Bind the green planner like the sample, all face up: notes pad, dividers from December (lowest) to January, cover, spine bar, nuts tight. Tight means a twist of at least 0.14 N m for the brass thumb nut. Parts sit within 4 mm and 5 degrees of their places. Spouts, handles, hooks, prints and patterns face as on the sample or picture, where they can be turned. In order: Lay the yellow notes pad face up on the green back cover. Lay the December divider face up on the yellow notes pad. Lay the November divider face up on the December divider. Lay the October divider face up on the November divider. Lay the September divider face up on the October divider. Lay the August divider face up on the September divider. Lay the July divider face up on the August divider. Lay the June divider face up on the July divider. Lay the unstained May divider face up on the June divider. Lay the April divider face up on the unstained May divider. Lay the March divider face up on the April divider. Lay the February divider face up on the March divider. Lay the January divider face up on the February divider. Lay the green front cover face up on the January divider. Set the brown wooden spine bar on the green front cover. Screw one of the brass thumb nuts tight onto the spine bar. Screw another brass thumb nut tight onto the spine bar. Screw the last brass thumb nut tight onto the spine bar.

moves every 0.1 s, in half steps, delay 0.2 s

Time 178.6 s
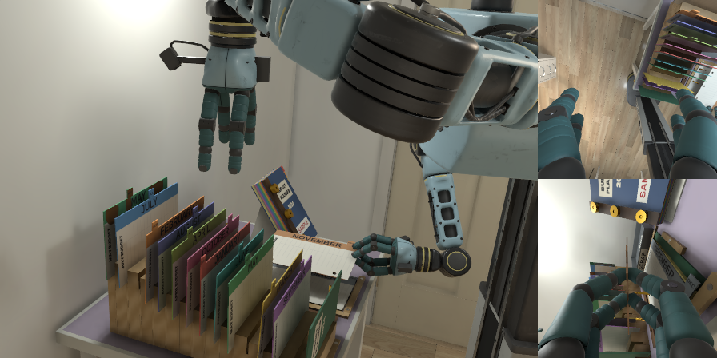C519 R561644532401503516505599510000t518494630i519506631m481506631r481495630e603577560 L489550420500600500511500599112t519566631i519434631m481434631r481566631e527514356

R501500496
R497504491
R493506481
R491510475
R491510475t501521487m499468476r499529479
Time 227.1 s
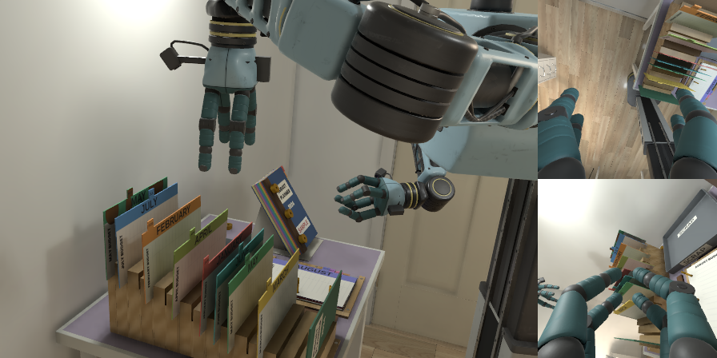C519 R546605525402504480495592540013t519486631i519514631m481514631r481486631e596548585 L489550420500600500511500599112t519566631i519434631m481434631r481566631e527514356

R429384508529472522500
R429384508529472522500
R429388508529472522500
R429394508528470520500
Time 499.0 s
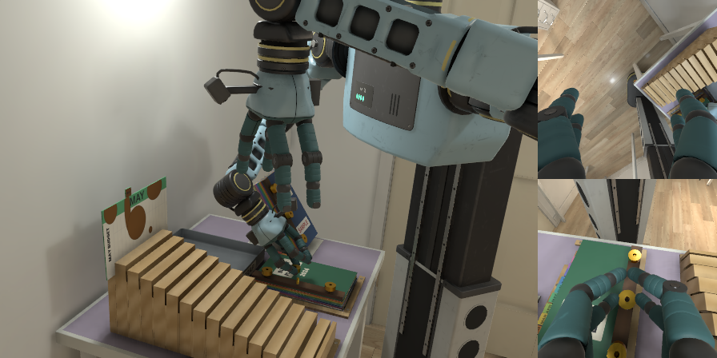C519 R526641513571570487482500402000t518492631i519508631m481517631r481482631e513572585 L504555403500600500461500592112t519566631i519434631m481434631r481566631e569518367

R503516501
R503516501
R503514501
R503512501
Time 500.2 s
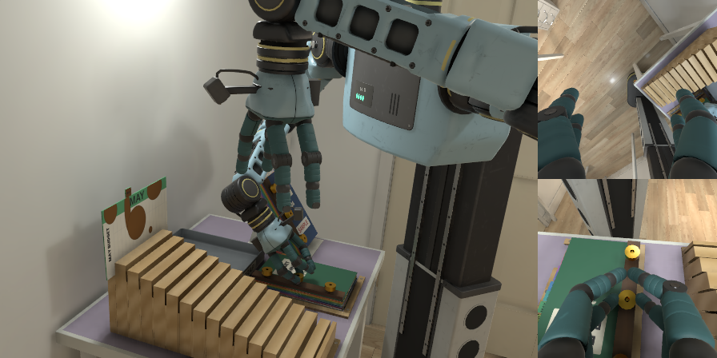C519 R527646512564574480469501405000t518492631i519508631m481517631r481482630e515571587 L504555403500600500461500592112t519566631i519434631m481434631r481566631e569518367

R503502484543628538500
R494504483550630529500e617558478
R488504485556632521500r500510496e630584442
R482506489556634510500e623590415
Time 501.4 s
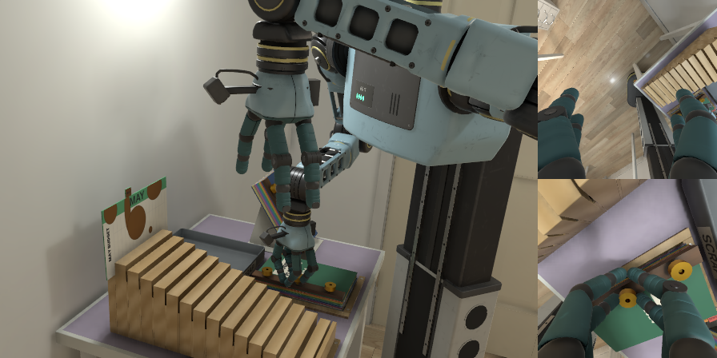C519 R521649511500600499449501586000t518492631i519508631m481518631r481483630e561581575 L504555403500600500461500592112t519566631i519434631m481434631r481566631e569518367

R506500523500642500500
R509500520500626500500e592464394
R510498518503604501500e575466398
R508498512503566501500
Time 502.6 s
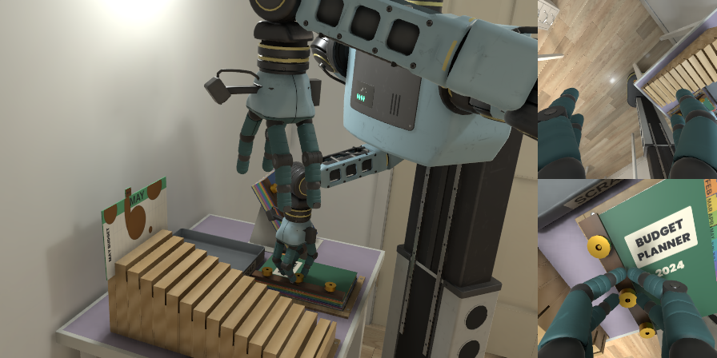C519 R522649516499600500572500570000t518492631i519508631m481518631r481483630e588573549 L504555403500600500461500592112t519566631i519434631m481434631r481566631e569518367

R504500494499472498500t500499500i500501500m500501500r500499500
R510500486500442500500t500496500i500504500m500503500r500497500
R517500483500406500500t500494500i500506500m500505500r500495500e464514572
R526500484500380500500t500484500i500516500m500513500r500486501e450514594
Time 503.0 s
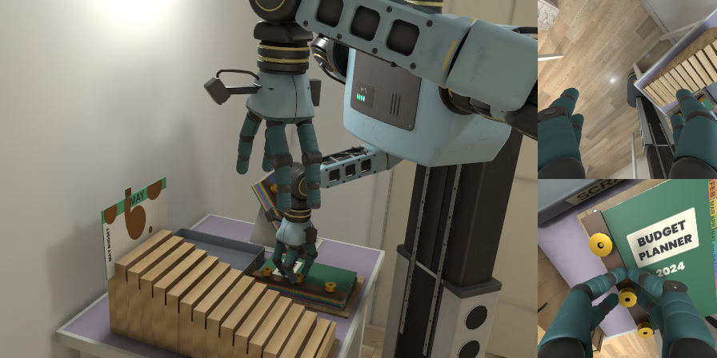C519 R522649516500600500566500575001t518491631i519508631m481519631r481482630e587574550 L504555403500600500461500592112t519566631i519434631m481434631r481566631e568518367

R532500495500366500500t500487500m500509500r500490501e438508608
R534502505499360498500i500510500m500502500r500496501e430504609
R525502517499360498500m500497500r500504500e418500605
R514502521499358498500m500496500e404498597
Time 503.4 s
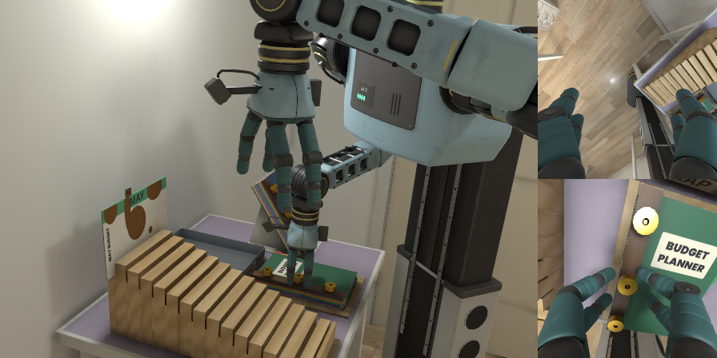C519 R526649513499600501502499600029t518477632i519522631m481529631r481471631e580576564 L504555403500600500461500592112t519566631i519434631m481434631r481566631e569518367

R501500521499358498500r500503500e394498585
R489500518499358498500e387496571
R482500515499360498500e384496557
R480498509499360498500
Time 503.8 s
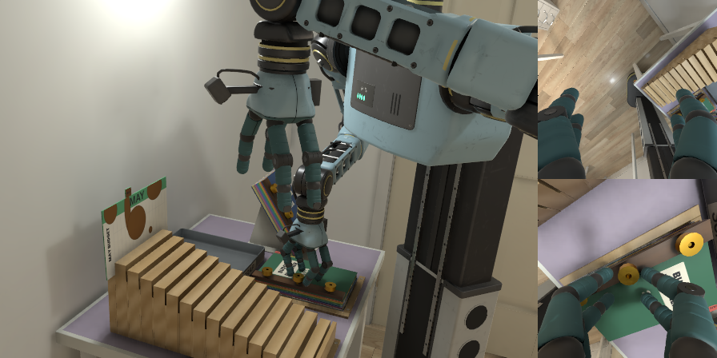C519 R528650516499600501426499568033t518475631i519524631m481525631r481475631e564576580 L504555403500600500461500592112t519566631i519434631m481434631r481566631e569518367

R480498505499360498500
R479498501500360500500
R482500496500360500500
R482500491500360500500
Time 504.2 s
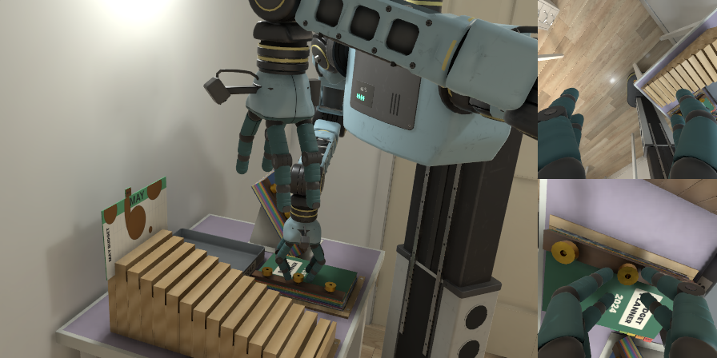C519 R525650517500600500400500490033t518475631i519524631m481525631r481475631e545575588 L504555403500600500461500592112t519566631i519434631m481434631r481566631e569518367

R485500486499360498500
R486500484499360498500
R492500482500360500500
R495500480500358500500
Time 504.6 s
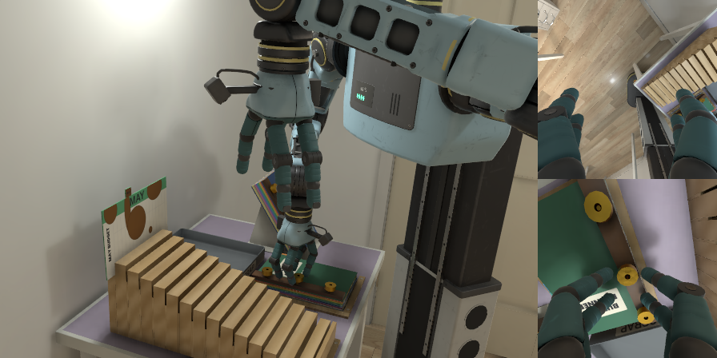C519 R522650516499600500441500419033t518475631i519524631m481525631r481475631e530574589 L504555403500600500461500592112t519566631i519434631m481434631r481566631e569518367

R502498480500358500500
R506498481502360499500
R511498482502360499500
R513500483500360500500
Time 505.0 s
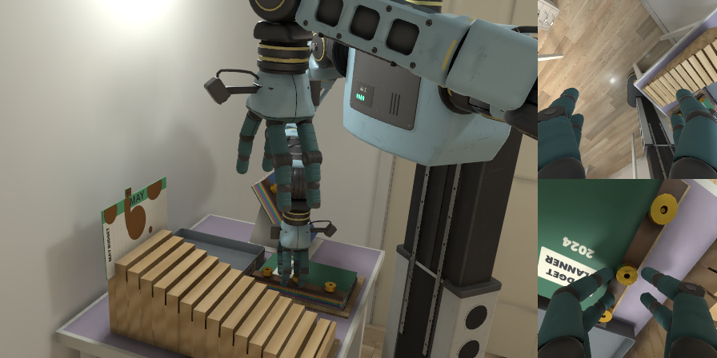C519 R521650512499600500521500402033t518475631i519524631m481525631r481475631e520574586 L504555403500600500461500592112t519566631i519434631m481434631r481566631e569518367

R516500486500358500500
R520500491500360500500
R521500495500360500500
R523500498502360499500
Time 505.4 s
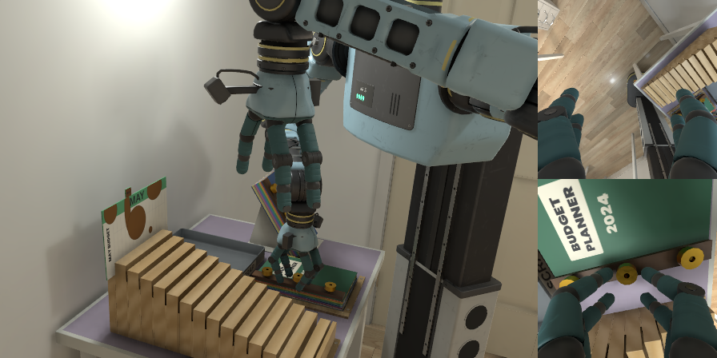C519 R523650509499600500587501451033t518475631i519524631m481525631r481475631e513574583 L504555403500600500461500592112t519566631i519434631m481434631r481566631e569518367

R522500503502358499500
R522498507502358499500
R519498512500360500500
R516500516500360500500
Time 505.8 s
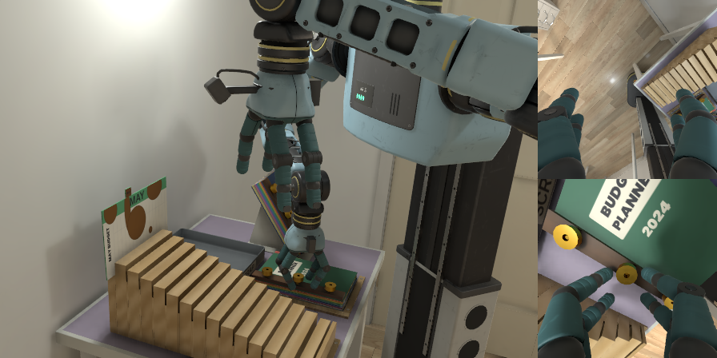C519 R527650509500600500595500532033t518475631i519524631m481525631r481475631e506573579 L504555403500600500461500592112t519566631i519434631m481434631r481566631e569518367

R513500519500360500500
R511500519502362499500
R507498519502378499500
R503500516500400500500
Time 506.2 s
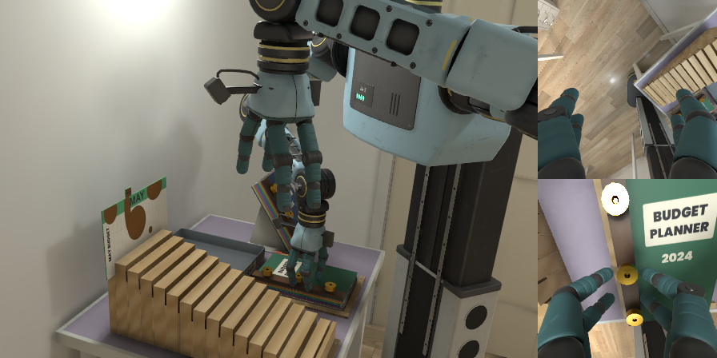C519 R529650511499600500539500592033t518475631i519524631m481525631r481475631e500570577 L504555403500600500461500592112t519566631i519434631m481434631r481566631e569518367

R501500510500438500500
R502500506500470500500
hold
hold
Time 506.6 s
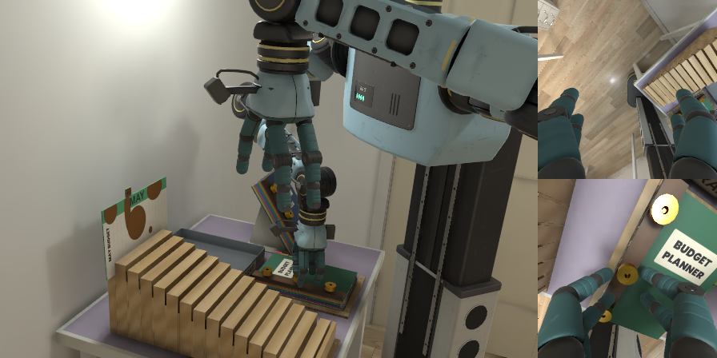C519 R529650514499600500486500599033t518475631i519524631m481525631r481475631e496567576 L504555403500600500461500592112t519566631i519434631m481434631r481566631e569518367

hold
Rt500506500i500495500m500494500r500505500
hold
R501500502500502500500t500506500i500495500m500494500r500505500
R502500499500506500500t500505500i500495500m500494500r500505500
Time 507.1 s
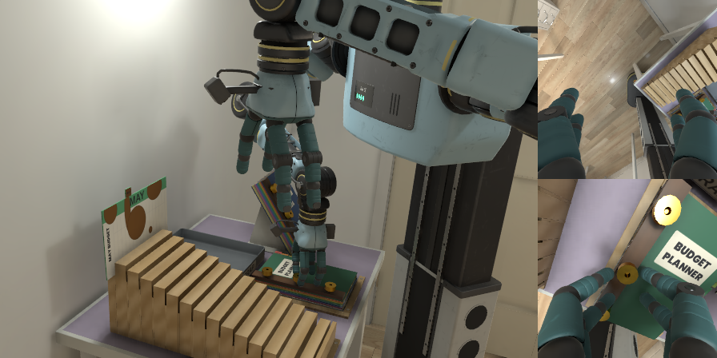C519 R529650514499600500484500599028t518478632i519522631m481522631r481477631e496567576 L504555403500600500460500592112t519566631i519434631m481434631r481566631e569518367

R501500497500530500500i500495500r500505500
R501500491500560500500t500503499i500497499m500497499r500503499
R500500487500596500500t500506497i500492497m500493497r500506497
R496500482500624500500t500508496i500488495m500490495r500509496
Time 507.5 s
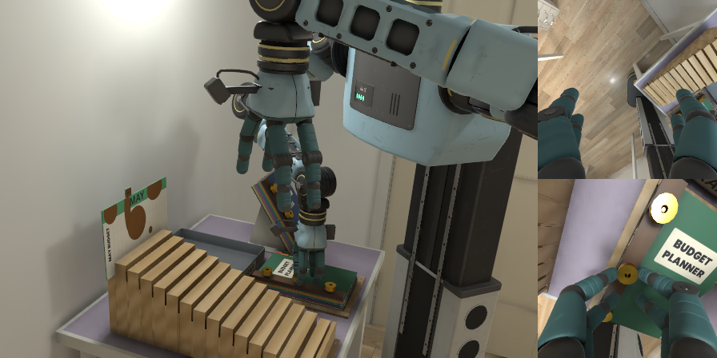C519 R529650513500600500494500600020t518482632i519519632m481516631r481483631e496567576 L504555403500600500461500592112t519566631i519434631m481434631r481566631e569518367

R492500484500640500500m500492497
R488498485498646501500t500508497i500488496m500494498r500506498
R485498488498648501500
R482498491498648501500
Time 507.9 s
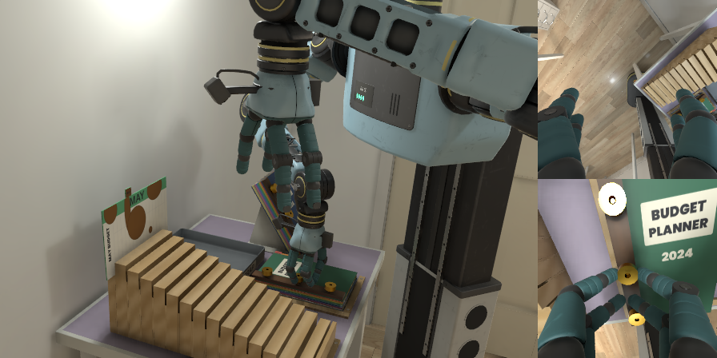C519 R528650510500600501561499579019t518483631i519518631m481508628r481491628e501570577 L504555403500600500461500592112t519566631i519434631m481434631r481566631e569518367

R482498496500648500500
R479498501500648500500
R481498507501648502500
R482498510501648502500
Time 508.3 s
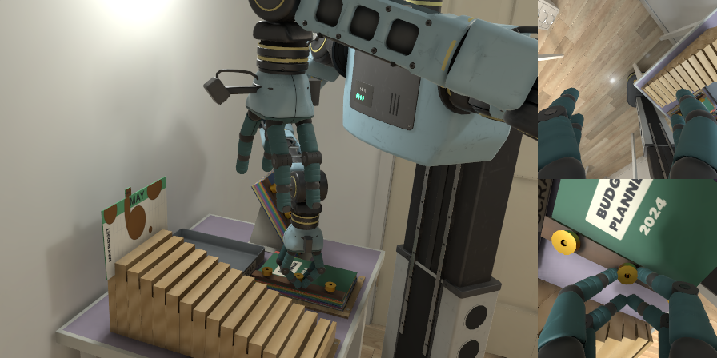C519 R525650509500600500600500503018t518483631i519517631m481506627r481492627e507573580 L504555403500600500461500592112t519566631i519434631m481434631r481566631e569518367

R486498513501648502500
R487498517500648500500
R492498520500648500500
R497498522500648500500
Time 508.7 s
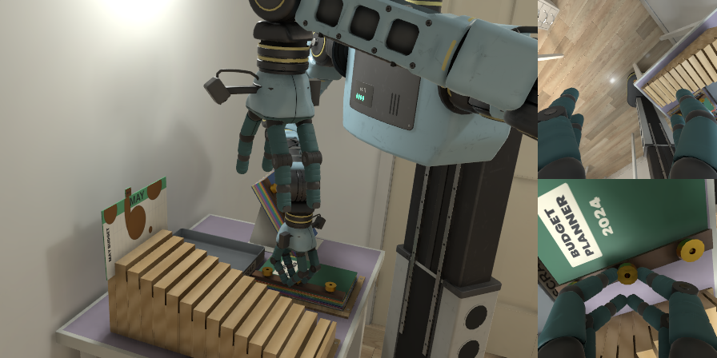C519 R522650510500600500566500425019t518483631i519517631m481506627r481492627e514574583 L504555403500600500461500592112t519566631i519434631m481434631r481566631e569518367

R502498523500648500500
R505498521501648502500
R511498519501648502500
R515498518501648502500
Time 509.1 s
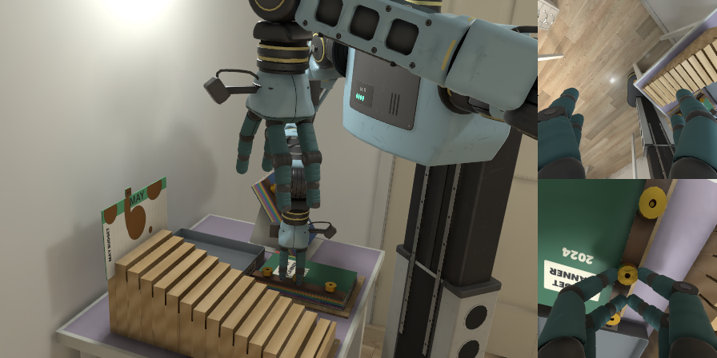C519 R521650514501600500483500401019t518483631i519518631m481506627r481492627e522574587 L504555403500600500460500592112t519566631i519434631m481434631r481566631e569518367

R518498515498648501500
R521498512498648501500
R523498505500648500500i499488495
R523498500500648500500
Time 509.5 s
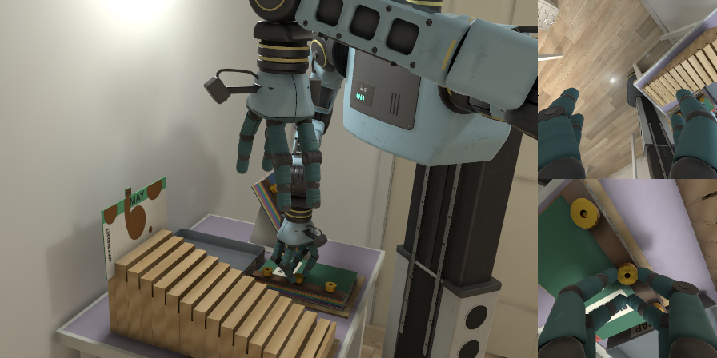C519 R523650517500600500413500450019t518483631i519517631m481506627r481492627e533575590 L504555403500600500460500592112t519566631i519434631m481434631r481566631e569518367

R524498496501648502500e606508470
R523498492501648502500
R519498487501648502500
R517498483500648500500
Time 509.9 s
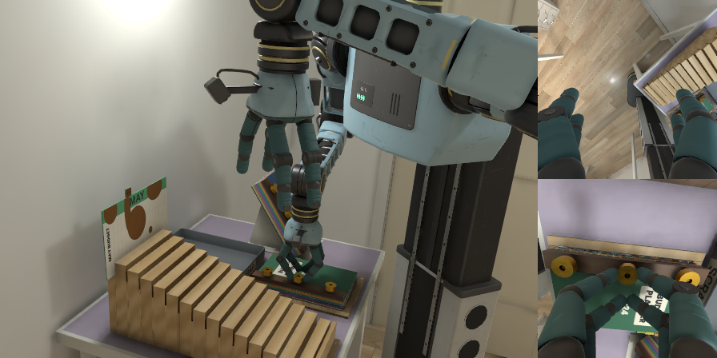C519 R527650517500600500407500535018t518483631i519517631m481506627r481492627e551576587 L504555403500600500460500592112t519566631i519434631m481434631r481566631e569518367

R512498481501648502500e615494416
R508498480501648502500e607490406
R503498478501648502500e597484394
R499498479500644500500e585480386
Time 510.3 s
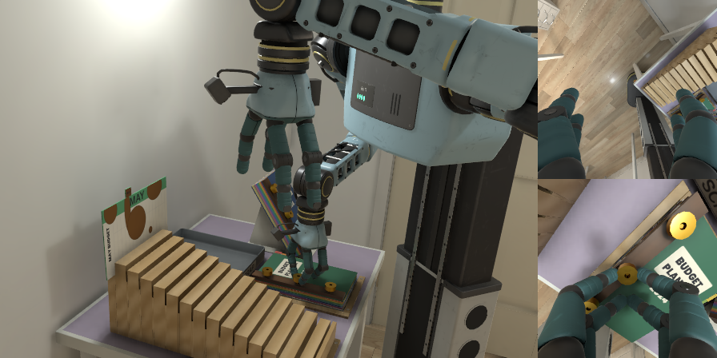C519 R529650514500600500468500595018t518483631i519517631m481506627r481492627e571576576 L504555403500600500460500592112t519566631i519434631m481434631r481566631e568518367

R496498482500628500500e567478394
R495498487501604502500e549480411
R495498493501566502500
hold
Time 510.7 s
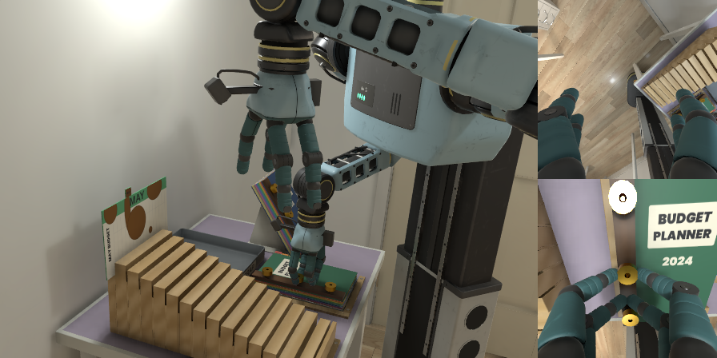C519 R529650511501600500548500588019t518483631i519517631m481506627r481492627e586573557 L504555403500600500461500592112t519566631i519434631m481434631r481566631e569518367

hold
Ri499487495
Ri499488495
Ri499488495
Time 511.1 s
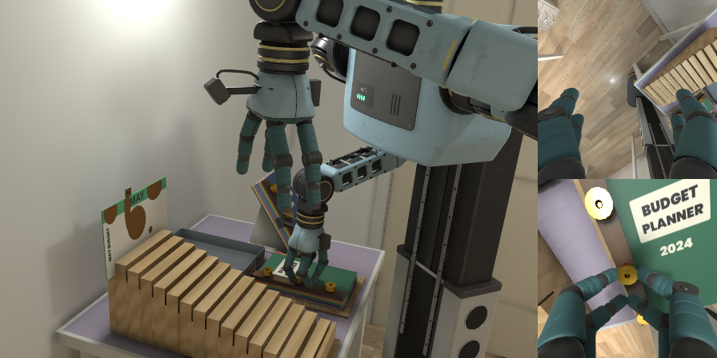C519 R528650510500600500566500576019t518483631i519517631m481506627r481492627e589572550 L504555403500600500461500592112t519566631i519434631m481434631r481566631e568518367

Ri499488495
Rt501508498i499487496
R501498504i499487496
Ri499487495
Ri499487495
Ri499488495
